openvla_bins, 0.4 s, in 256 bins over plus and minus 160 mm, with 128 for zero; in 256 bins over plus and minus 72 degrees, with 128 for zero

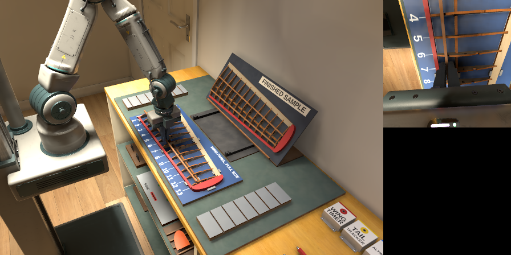R -100 36 1150, -2 78 63, 87 -29 39, 4. Base. Camera 801, 2 -79 -62

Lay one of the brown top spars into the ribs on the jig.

129 131 131 128 128 128 0 128 128 128
